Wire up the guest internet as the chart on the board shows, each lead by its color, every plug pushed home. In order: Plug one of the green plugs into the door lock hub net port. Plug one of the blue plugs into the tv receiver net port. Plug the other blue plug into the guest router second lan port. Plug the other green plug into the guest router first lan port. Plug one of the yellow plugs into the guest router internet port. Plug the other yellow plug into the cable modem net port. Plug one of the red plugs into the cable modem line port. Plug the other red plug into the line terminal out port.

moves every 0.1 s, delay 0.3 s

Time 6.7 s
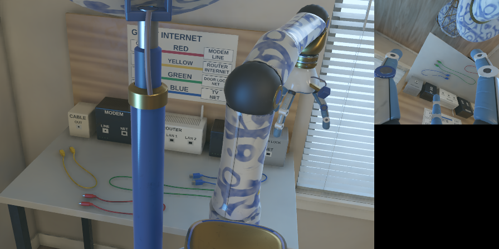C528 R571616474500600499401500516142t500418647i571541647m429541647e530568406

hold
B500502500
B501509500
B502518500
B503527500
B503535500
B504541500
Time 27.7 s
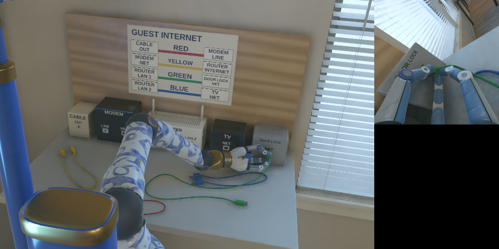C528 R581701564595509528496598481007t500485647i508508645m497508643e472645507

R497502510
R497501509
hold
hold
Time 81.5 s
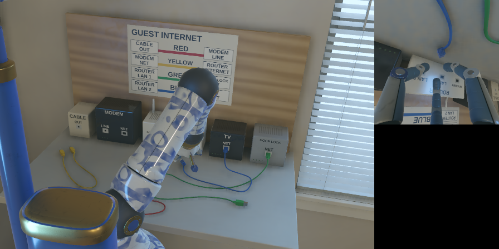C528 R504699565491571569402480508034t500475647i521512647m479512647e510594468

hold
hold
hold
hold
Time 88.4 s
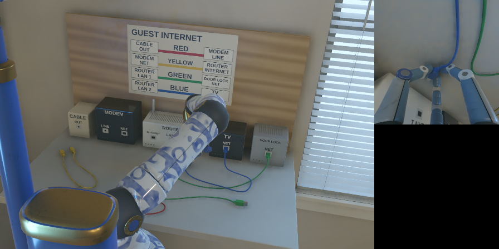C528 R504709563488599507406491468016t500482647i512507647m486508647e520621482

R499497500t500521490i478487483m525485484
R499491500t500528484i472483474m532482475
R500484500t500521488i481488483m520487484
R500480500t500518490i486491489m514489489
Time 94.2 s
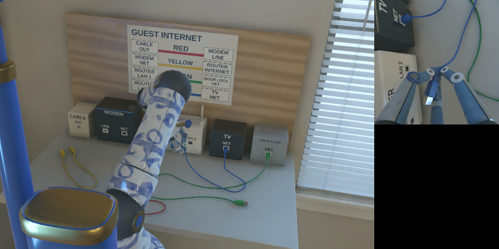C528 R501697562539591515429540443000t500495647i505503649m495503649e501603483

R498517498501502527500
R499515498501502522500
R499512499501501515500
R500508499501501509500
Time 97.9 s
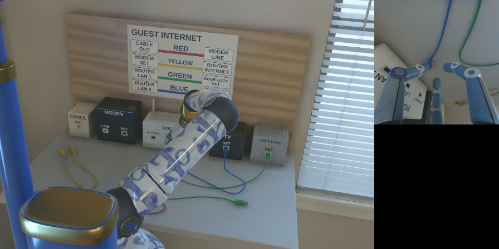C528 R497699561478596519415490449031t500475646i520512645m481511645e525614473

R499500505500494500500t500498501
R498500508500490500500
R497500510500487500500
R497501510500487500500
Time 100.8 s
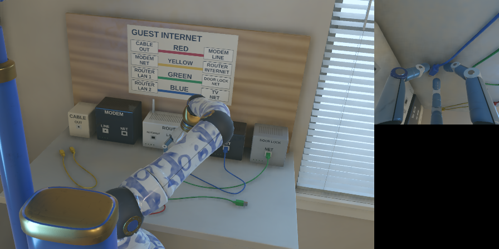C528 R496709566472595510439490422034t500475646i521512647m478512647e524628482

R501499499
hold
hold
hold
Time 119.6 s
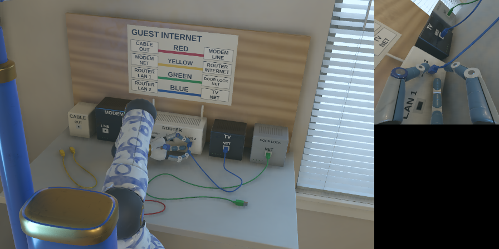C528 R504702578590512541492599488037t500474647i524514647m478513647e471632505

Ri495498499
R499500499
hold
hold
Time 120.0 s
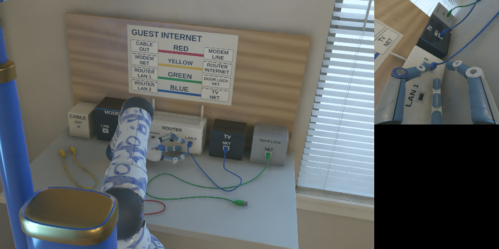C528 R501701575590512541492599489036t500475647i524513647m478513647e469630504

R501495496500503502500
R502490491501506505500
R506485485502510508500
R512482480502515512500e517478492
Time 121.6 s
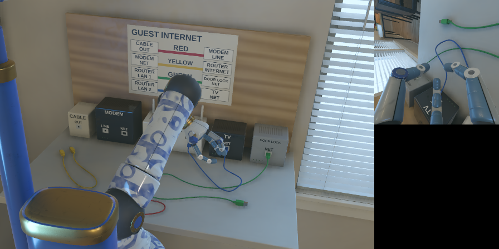C528 R538686540566572478447565554034t500475647i521513647m478513647e504604482

R550498470517524510500e529493465
R550499469518524509500e526493464
R550500468519524507500e524495463
R551500467519524505500e522497463
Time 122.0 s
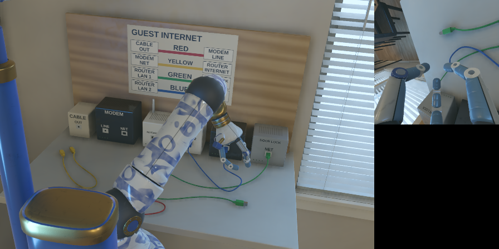C528 R558686527545587478463541584034t500475647i521513647m478513647e517600467

R552501467519523504500
R551501467519522503500
R545501470517520501500
R537501474514516500500
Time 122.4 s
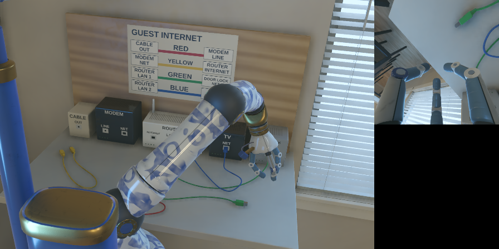C528 R580686514531594490494513599034t500475647i521513647m478513647e526598452

R526501482509511500500
R517500488506507500500
R508500495
hold
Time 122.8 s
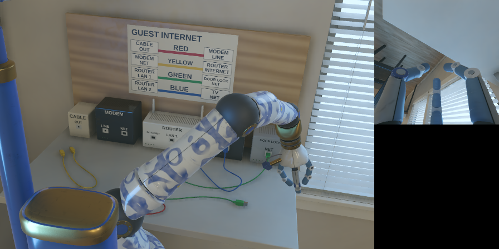C528 R595687503529596502518493598034t500475647i521513647m478513647e531599441

hold
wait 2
B500502500
R500500500 B500509500
B501520500
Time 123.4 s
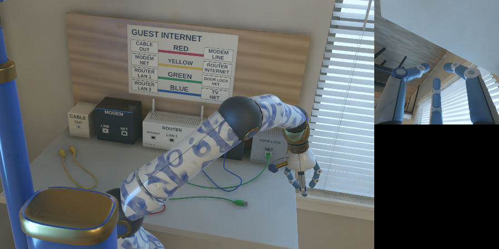C528 R597687502529596504521490597034t500475647i521513647m478513647e531599440

B501530500
B501538500
B501545500
B501551500
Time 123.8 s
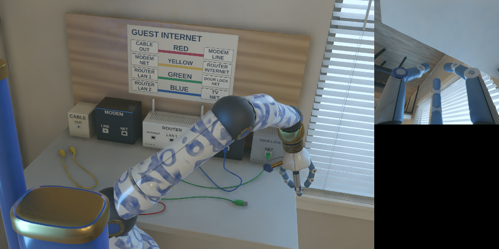C528 R590687503529596504521490597034t500475647i521513647m478513647e524599441

B501556500
B502558500
B502557500
B502555500
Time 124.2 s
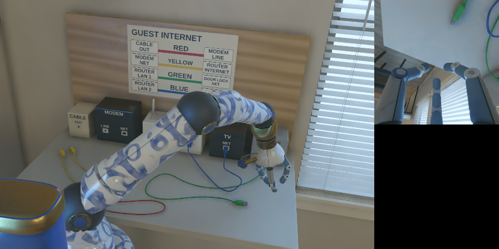C528 R569687507529596504521490597034t500475647i521513647m478513647e503599445

B501551500
B501545500
B501537500
B501528500
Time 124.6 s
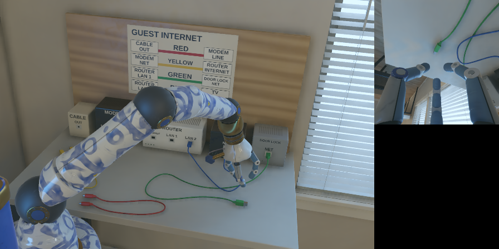C528 R546687512529596504521490597034t500475647i521513647m478513647e480599450

B500518500
hold
hold
hold
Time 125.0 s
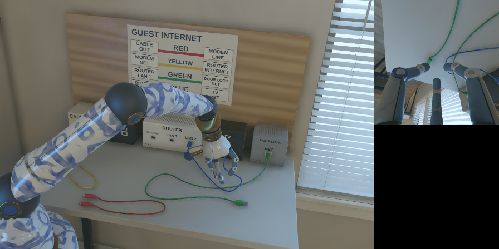C528 R534687514529596504521490597034t500475647i521513647m478513647e468599452

hold
hold
hold
R506503499
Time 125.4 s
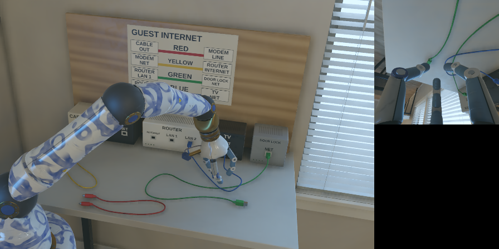C528 R533687514529596504521490597034t500475647i521513647m478513647e467599452

R514508498
R523514497
R528519496
R529521495
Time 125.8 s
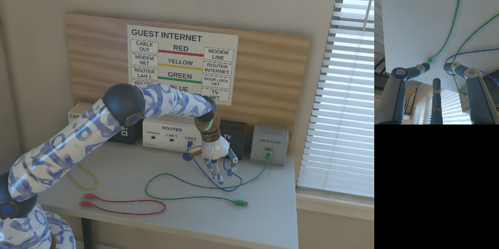C528 R536689513529596503521490597034t500475647i521513647m478513647e469601452

R526520495
R518515497
R509510498
R503505499
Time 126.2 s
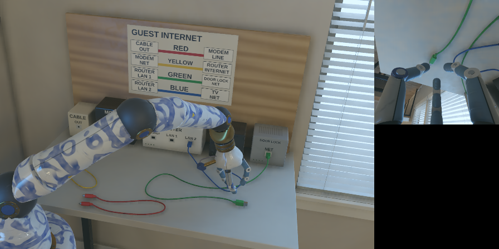C528 R548697512528596503521490597034t500475647i521513647m478513647e476611454

hold
hold
hold
hold
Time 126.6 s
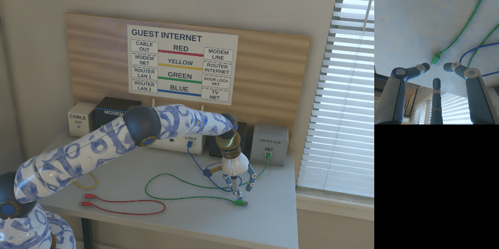C528 R550700511529596504521490597034t500475647i521513647m478513647e477614455

hold
R500502500
R499504500500499500500
R498505501500498500500
R498505501
R498505500500499500500
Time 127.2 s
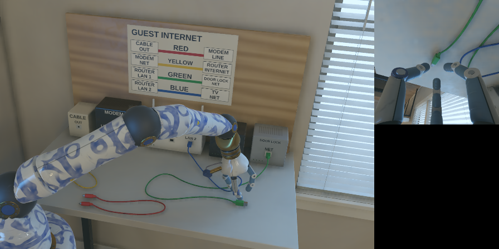C528 R550701511529596504520490597034t500475647i521513647m478513647e477614455

R498506500500499500500
R498505500500498500500
R499505500
R499505500500499500500
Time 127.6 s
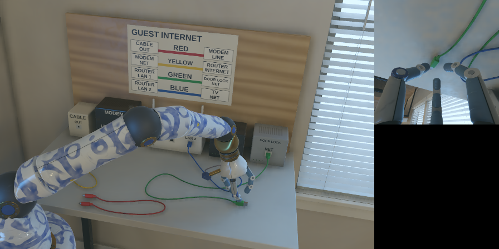C528 R549703511529596504518490598034t500475647i521513647m478513647e477614455

R498505500500499500500
R499505500
R500506500
R500506500
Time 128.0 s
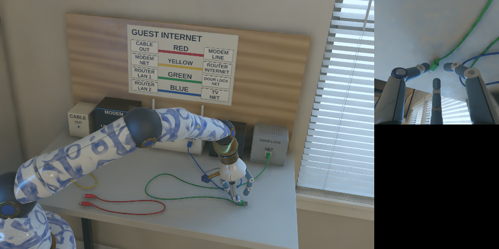C528 R549705512529596505516490598034t500475647i521513647m478513647e478615455

R500505500
R500504500
R501503500
R502502500
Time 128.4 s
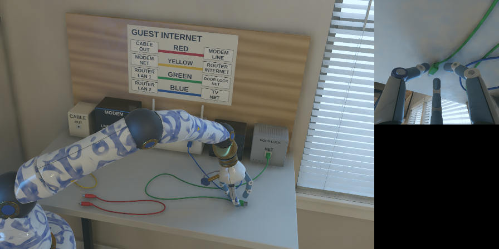C528 R549708511529596505516490598034t500475647i521513647m478513647e478616455

R502503500
R502503500
R500499500
R499499500i501500501
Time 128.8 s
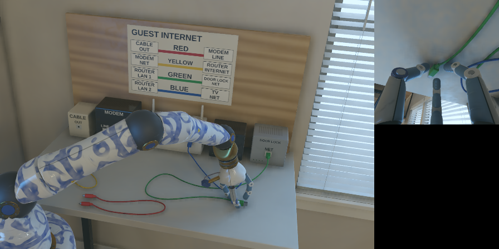C528 R550709511529596505516490598033t500475647i521512646m478513647e479617455

hold
R500500500
hold
Ri501500500
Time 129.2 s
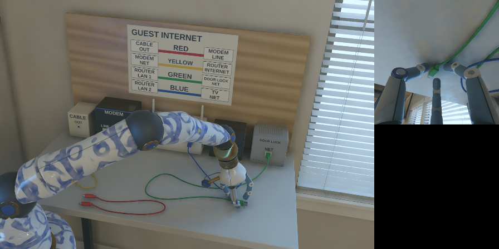C528 R549709511529596505516490598034t500475647i521512647m478513647e478617455

hold
R500502500
R500503500t500504500i498498500m503498500
Rt500506500i496498501m505497500
Rt500506500i497498501
Rt500506500i497498501m505497500
R500502499t500506500i497497501m505497500
Rt500506499i496497500m505497499
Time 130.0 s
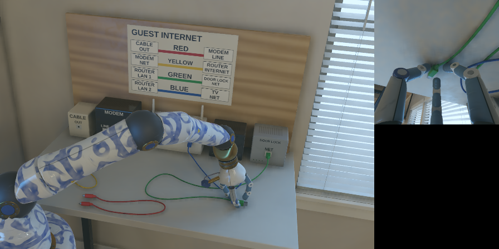C528 R549709512529596505516490598026t500480647i518511646m482511647e479617455

Rt500501499i496497500m500499499
R500500500t500503499i499498500m502498499
R500497500t500512494i488491493m515490492
R500491500t500523488i476485483m527484482
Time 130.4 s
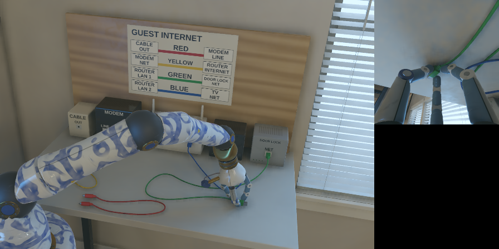C528 R549709511529596505516490598017t500485647i514509647m485510647e479617455

R500484500t500525485i473483479m528482479
R500479500t500521488i481486485m517486486
R500478500i482486486m515486488
R500481500
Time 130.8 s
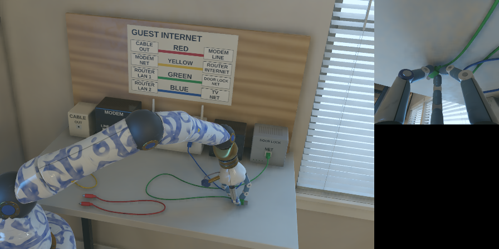C528 R549707511529596505516490598008t500485647i508508645m495508643e478615455

R501485500
R500492499
hold
R500500500
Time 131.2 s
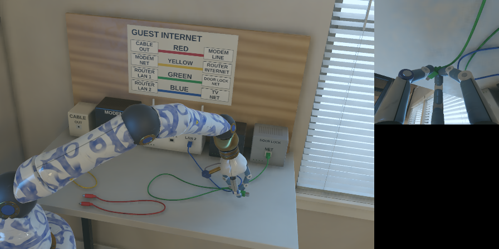C528 R549699512529596505516490598008t500485647i508508645m496508643e476612454

hold
R500499501500499500500
R499497501498497500500
R497495502495494501500
R493493506491490502500
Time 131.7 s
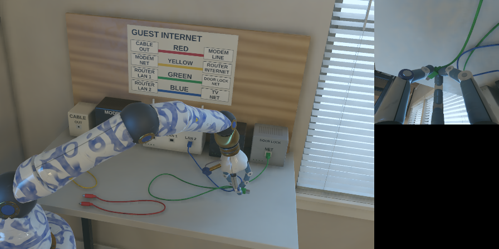C528 R549697511529596505516490598008t500485647i508508645m496508643e476612454

R489490510488485502500
R483489514484481502500t500523487i480486484m516485486
R479489518481478501500t500521488i482486486m514486487
R476491521479476500500t500524486i479485483m517484485
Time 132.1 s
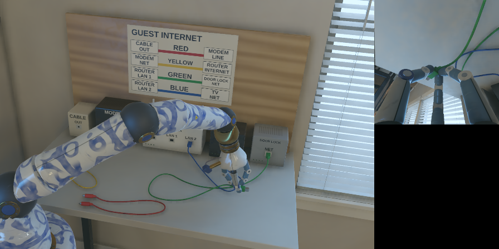C528 R547695513527596499504499600008t500485647i508508645m496508643e475613458

R474493521479476499500t500526484i477483480m520483482
R472495522479476498500t500528482i474482477m522481479
R472495523479476496500e484501527
R471496524480476495500t500526484i477483480m520483481
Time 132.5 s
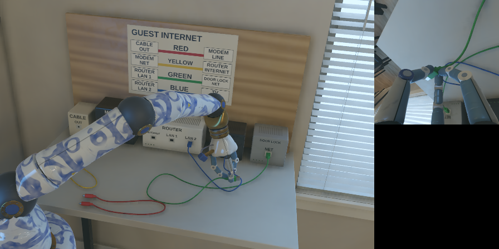C528 R538691520529594482472526592007t500485647i508508644m496508643e470613471

R471497524480477494500t500527483i476483479m521482480
R470498524481477492500t500526485i477483481m520483482
R470499525481476491500t500521489i483487487m514486488
R470499524482476490500
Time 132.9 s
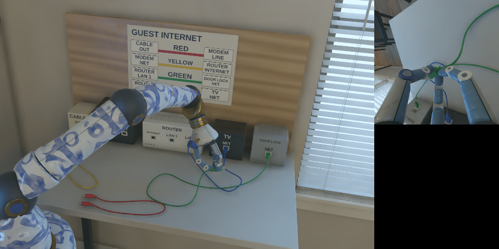C528 R527688529543584468445553565007t500486647i508508644m496508643e463613482

R470500525483476489500
R470501525483476488500e478500518
R471502525484476487500t500523487i481486485m516485486
R472503525485476486500t500525485i478484482m519483483
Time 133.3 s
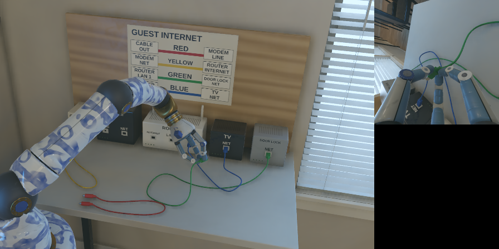C528 R515687540565568466437573526007t500485647i508508644m496508643e452611491

R472503525486476485500t500521488i482486487m514486488
R473504526487476484500
R475505527488476483500
R478506527490476483500t500523487i481486485m516485486e483511515
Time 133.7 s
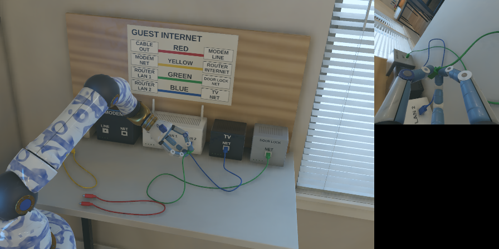C528 R504688551587546480451586487007t500486647i508508644m496508643e443612498

R481508527491477483500t500525485i478484482m519483483e486515514
R486508524493480485500t500528483i476483479m521482480
R490507520494483487500t500529482i475482477m522481479
R494505514496488491500
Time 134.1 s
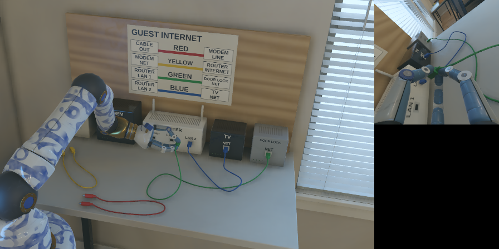C528 R494689564597522507483590459007t500486647i507508644m496508643e435616505

R497504509498493494500
R499502505t500526484i477483481m520482482
Rt500521488i483487487m514486488
R501500500500499500500
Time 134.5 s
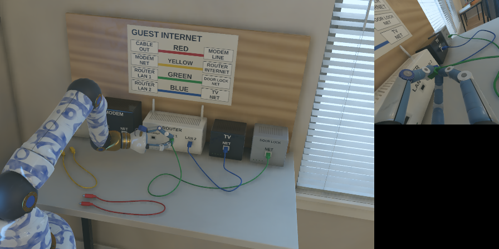C528 R490691572596507527507587451006t500486647i507508644m496508643e431621508

hold
hold
hold
hold
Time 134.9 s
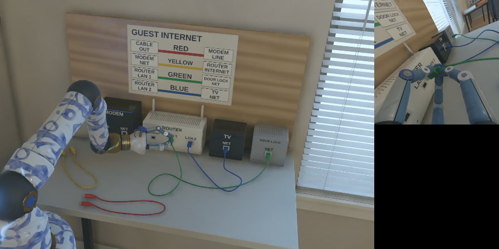C528 R490692573596506529510587451007t500486647i507508644m496508643e431621509

R500500500
R500502502
R499503503500501501500
R499504504
R499504504
R499504504500500501500
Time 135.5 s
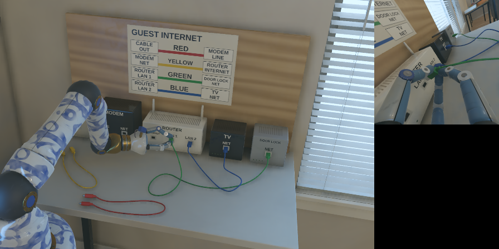C528 R490693574596506529509587451007t500486647i507508644m496508643e431622509

R499503503
R499503503501501501500
R499503504
R499503504
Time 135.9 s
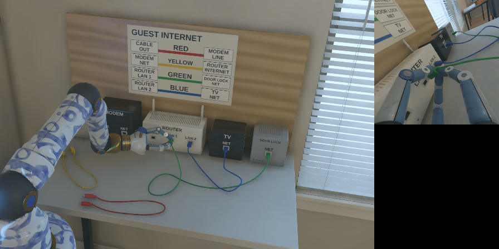C528 R489694576596507528508587451007t500486647i507508644m496508643e431624510

R499504504500500501500
R499504504
R499504504
R499504503500500501500
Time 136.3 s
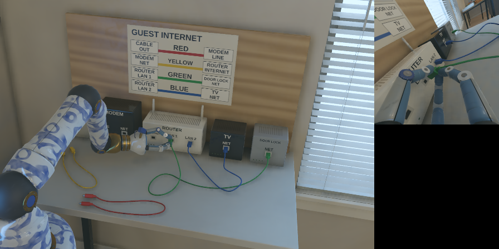C528 R489696577596508527506587452007t500486647i507508644m496508643e431626511

R499503504
R499503504500501501500
R499503503
R501502502
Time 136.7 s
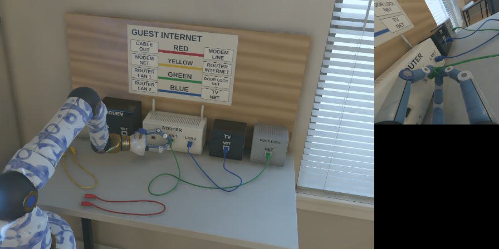C528 R489698579596509527505587452007t500486647i507508644m496508643e430628511

R502502502
R502502502
R501501502
R501501502
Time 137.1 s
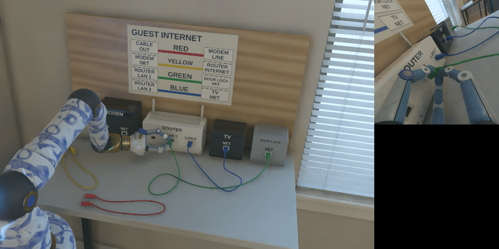C528 R489699580596510526504587452007t500486647i507508644m496508643e430630512

R502501501
R502501501
R501501502
R500500500t500523487i481486485m516485486
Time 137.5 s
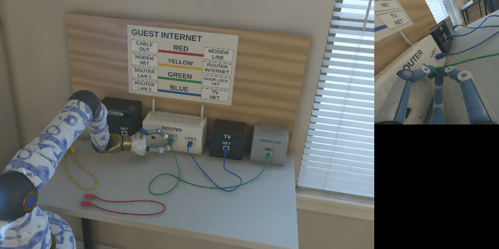C528 R489699581596510526504587452007t500486647i507508644m496508643e430631512

Rt500524486i480485483m517484485
Ri480485484
hold
hold
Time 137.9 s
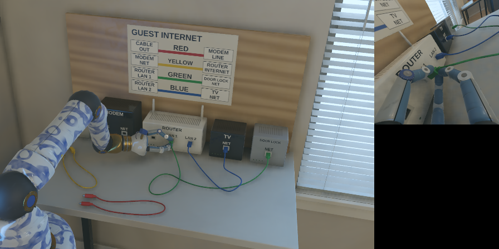C528 R490700581596510526504587452007t500486647i507508644m496508643e430631512

hold
R501498500t500522488i482486487m515485488
R502497500
R503496500
R503496500
hold
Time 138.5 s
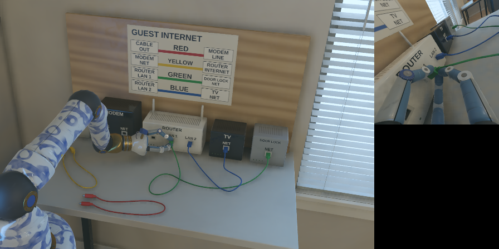C528 R490699581596510526504587452007t500486647i507508644m496508643e430631512

R501499501
R501499501t500524486i479485483m517484484
Rt500526484i476483480m520482482
Rt500528482i474482476m522481478
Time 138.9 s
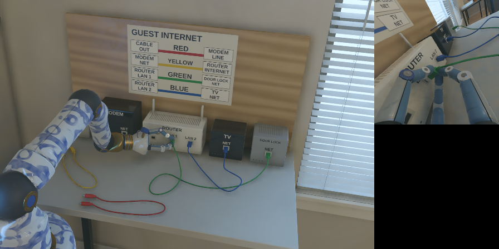C528 R491698581596510526504587452007t500486647i508508645m496508643e431630512

hold
Rt500526484i476484480m520482482
R500500501502500500500t500522488i481486486m515484487
R500501502503500501500t500519490i485488489m511486490
R499501502505500502500t500516492i487490491m509488493
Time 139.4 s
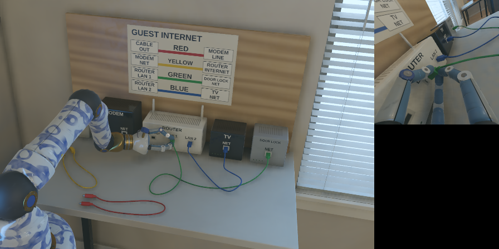C528 R491698581596510526504587452007t500486647i507508644m497509643e431630512

R499501502508501502500t500515493i489491492m507489494
R498502502509501503500t500514493i490492493m505490495
R496504503510500504500t500513494i490493494m504490496
R496504503511500505500i491493494m503491496
